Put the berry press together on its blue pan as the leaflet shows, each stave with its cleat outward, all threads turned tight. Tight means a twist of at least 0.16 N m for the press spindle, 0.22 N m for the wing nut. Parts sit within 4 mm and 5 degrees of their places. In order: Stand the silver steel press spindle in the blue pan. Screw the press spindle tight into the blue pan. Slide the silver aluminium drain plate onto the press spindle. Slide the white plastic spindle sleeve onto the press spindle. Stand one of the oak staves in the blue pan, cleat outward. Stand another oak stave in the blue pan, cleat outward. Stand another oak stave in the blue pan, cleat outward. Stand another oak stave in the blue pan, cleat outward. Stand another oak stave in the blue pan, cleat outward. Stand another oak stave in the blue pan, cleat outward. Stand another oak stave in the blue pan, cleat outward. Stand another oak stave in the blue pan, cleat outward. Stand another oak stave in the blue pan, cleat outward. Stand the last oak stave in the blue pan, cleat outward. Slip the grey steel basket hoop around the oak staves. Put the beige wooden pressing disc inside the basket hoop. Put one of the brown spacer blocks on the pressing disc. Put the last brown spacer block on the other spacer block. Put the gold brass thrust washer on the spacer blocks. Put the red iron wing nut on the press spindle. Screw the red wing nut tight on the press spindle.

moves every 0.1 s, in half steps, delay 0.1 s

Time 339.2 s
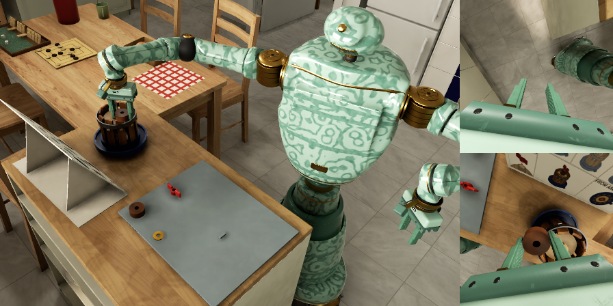C542 R414711534500600500401500512048e468669581 L630724423499600500481500598039e700673441

R468460556
R478474538
R488486518
hold
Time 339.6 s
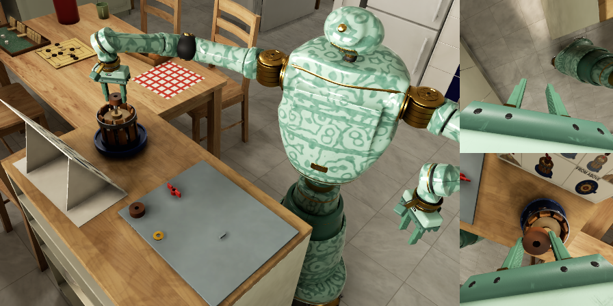C542 R408704545500600500401500512048e468668581 L630724423499600500481500598039e700673441

R500498500
hold
R499500503
R493502514
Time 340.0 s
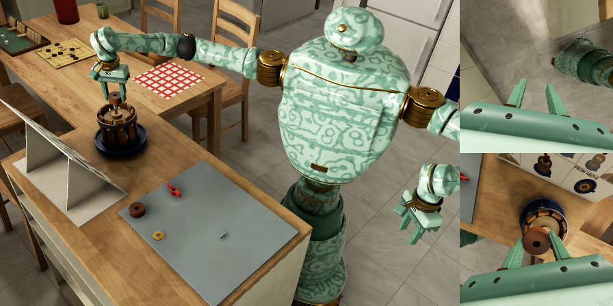C542 R408703545499600501401499512048e468668581 L630724423499600500481500598039e700673441

R488504527
R483504536
R482506534
R488506523
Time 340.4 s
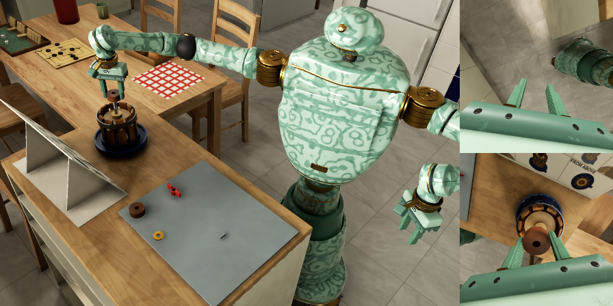C542 R405704551500600501401500512048e468668581 L630724423499600500481500598039e700673441

R494506511
R500506504
R501508502
R501508502
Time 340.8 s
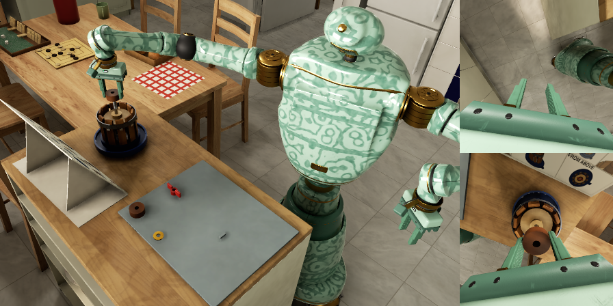C542 R403705553499600501401499512048e468668582 L630724423499600500481500598039e700673441

R500508500
R500508500
R500506500
hold
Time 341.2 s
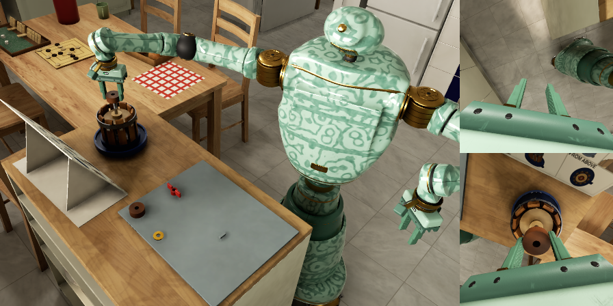C542 R403707553499600501401499512048e468668582 L630724423499600500481500598039e700673441

hold
hold
R502514499
R502530499
R501544502
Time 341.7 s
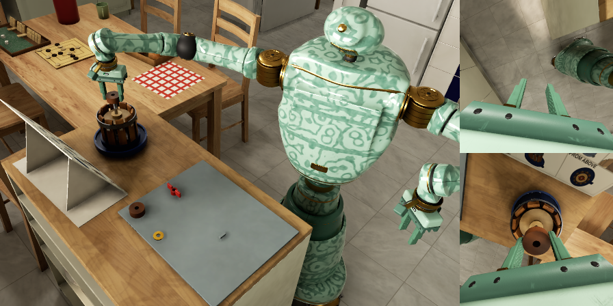C542 R403709553499600501401499512048e468668582 L630724423499600500481500598039e700673441

R501550502
R501546502
R500534500
R500522500
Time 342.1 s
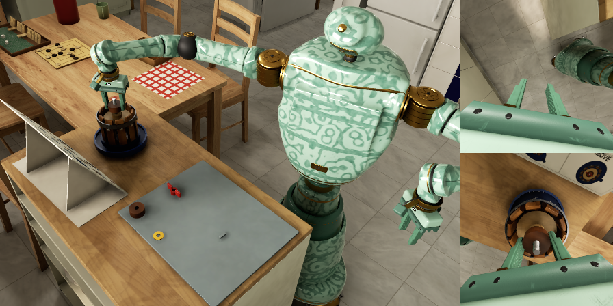C542 R404719553500600501401500512048e469669584 L630724423499600500481500598039e700673441

R501516502
hold
hold
hold
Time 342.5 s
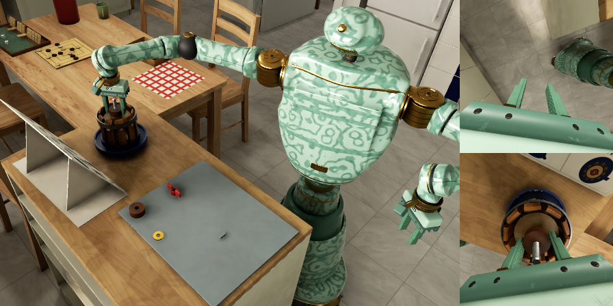C542 R404722553500600501401500512048e469669585 L630724423499600500481500598039e700673441

R500500500500500500514
hold
hold
hold
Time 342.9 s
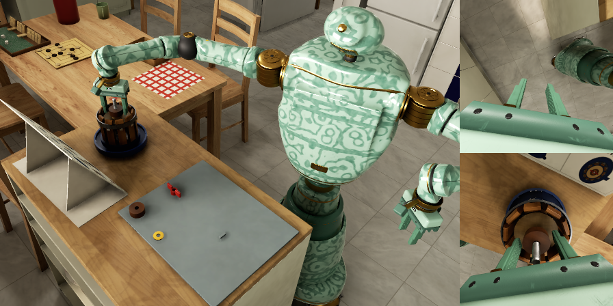C542 R403723553500600501401500512062e469669584 L630724423499600500481500598039e700673441

R502486499
R502466499
R506448489
R513440466
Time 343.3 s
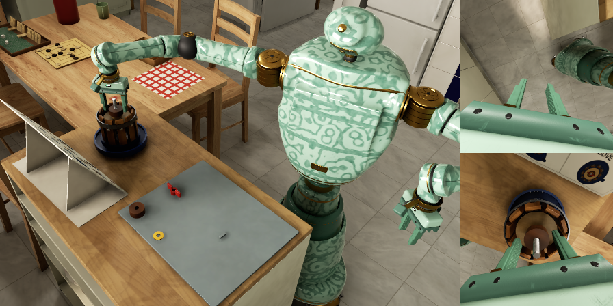C542 R404718553500600501401499512062e469669584 L630724423499600500481500598039e700673441

R523458437
R528492411
R533520398
R536530394
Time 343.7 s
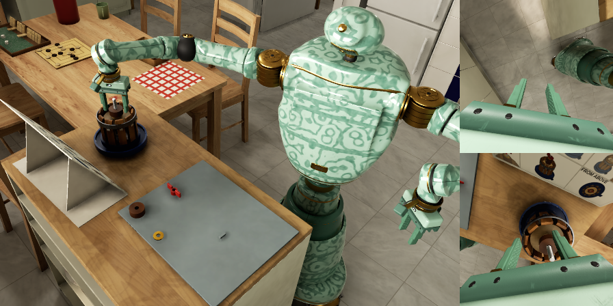C542 R409712539499600501401499512062e468669581 L630724423499600500481500598039e700673441

R536532394498500501503
R538534393
R537534396499500498500
R536534394
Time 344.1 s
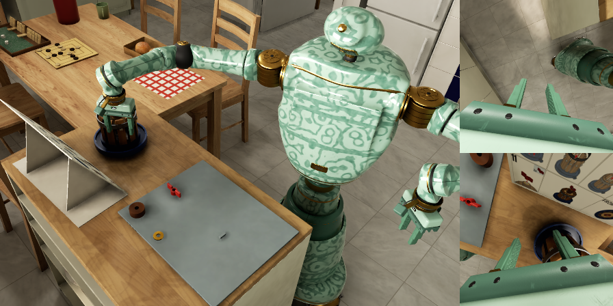C542 R416719517499600501401499512065e465672572 L630724423499600500481500598039e700673441

R536532394e490510432
R535532397
R537530396
R537534396
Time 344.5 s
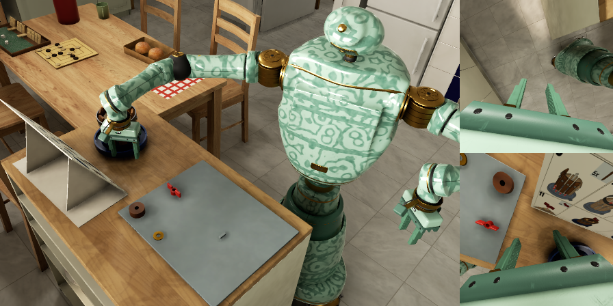C542 R424726495500600501401500512065e463674558 L630724423499600500481500598039e700673441

R535534397498500501503
R533534398
R534544404
R530558419
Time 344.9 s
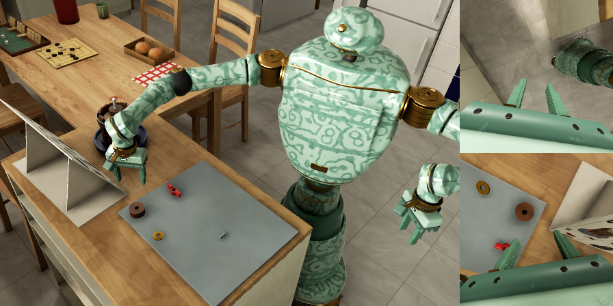C542 R432734473500600500401500512068e464679540 L630724423499600500481500598039e700673441

R519564444
R506558475
R501540497
R499518503
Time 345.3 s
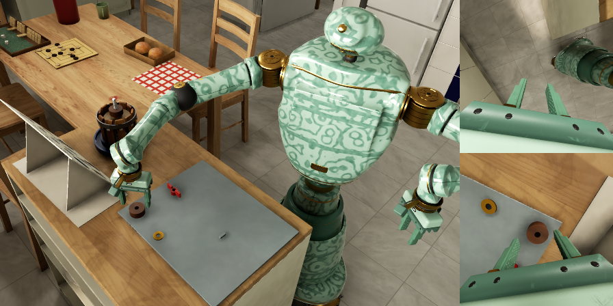C542 R435747463500600500401500512068e468684528 L630724422499600500481500598039e700673441

R499504503
hold
hold
R499510503
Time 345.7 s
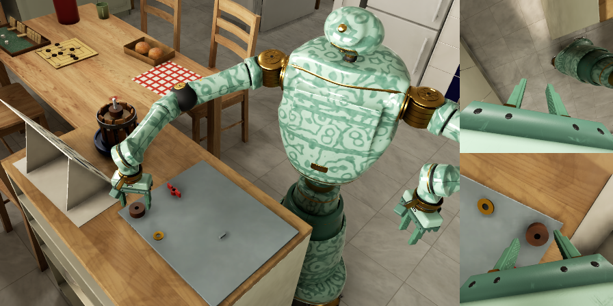C542 R435748463500600500401500512068e468685528 L630724423499600500481500598039e700673441

R497520503
R499526503
R499526503
R499522503
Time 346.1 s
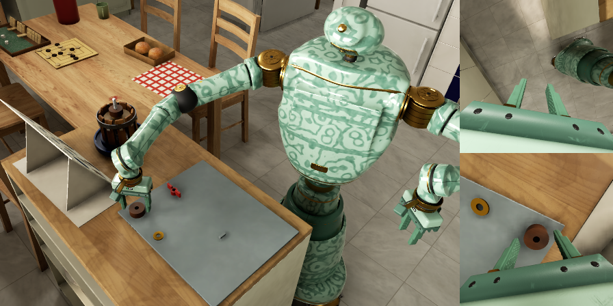C542 R435752464500600500401500512068e469687528 L630724423499600500481500598039e700673441

R501518502
R500510500
R500504500
hold
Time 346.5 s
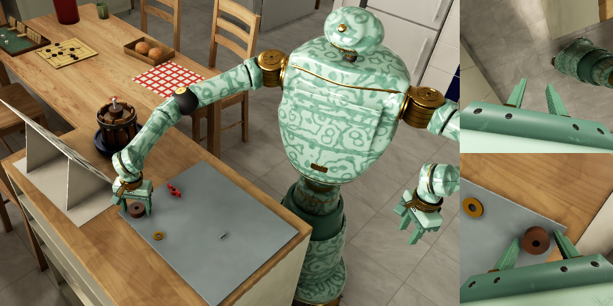C542 R435756464500600500401500512068e469689527 L630724423499600500481500598039e700673441

R501500502500500500460
R501500502500500500460
R500500500500500500460
R500498500500500500490
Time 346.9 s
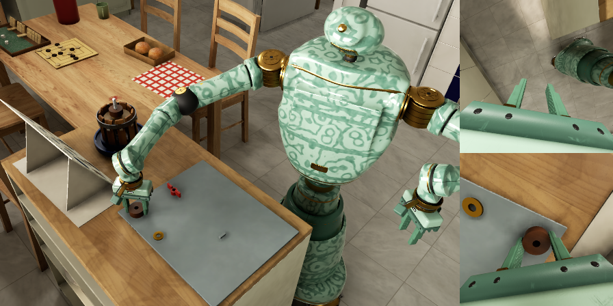C542 R435756464500600500401500512048e469689527 L630724423499600500481500598039e700673441

R500496500500500500490
R500480504500500500490
R499460512
R489448540
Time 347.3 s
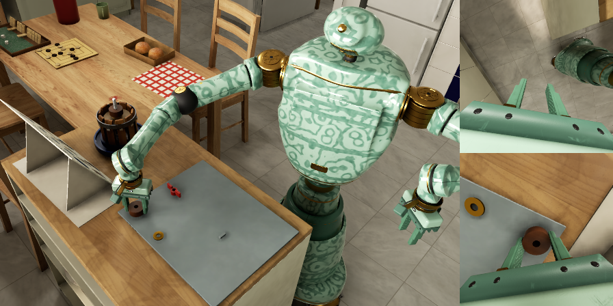C542 R434753464500600500401500512048e469688527 L629724423499600500481500598039e700673441

R478446569
R472446589500500500500
R470448594
R471446596
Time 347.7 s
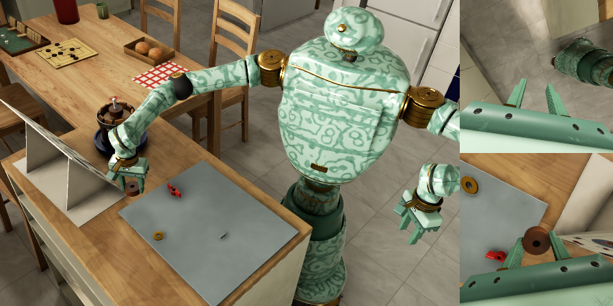C542 R430742478499600499401499512048e464683541 L629724423499600500481500598039e700673441

R471444596
R471446596
R470446599
R471446596
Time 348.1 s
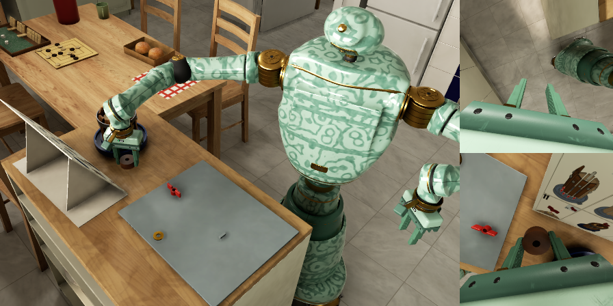C542 R423731498499600500401499512048e463677558 L630724423499600500481500598039e700673441

R471444596
R471444596
R470446594
R470446594
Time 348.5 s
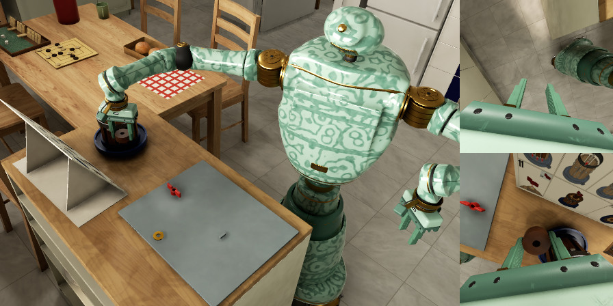C542 R417719518499600500401499512048e465672571 L630724423499600500481500598039e700673441

R472446594
R473448593
R474450588
R479460571
